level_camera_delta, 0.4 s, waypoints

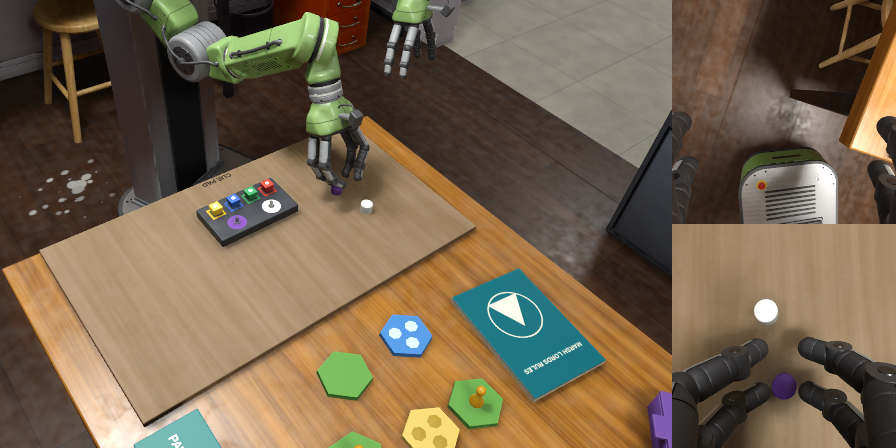R 70 769 879, 26 91 -33, -79 0 -62, 20, tips 18 -18 147, 18 18 147, -18 18 147, -18 -19 147. L 222 733 1236, 8 97 -24, -54 -16 -83, 126, tips 18 74 147, 18 -74 147, -18 -74 147, -18 74 147. Camera 832, 5 71 70, 100 -7 0

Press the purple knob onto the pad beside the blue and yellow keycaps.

R499514500500500500489t500505500i500495500m500495500r500505500
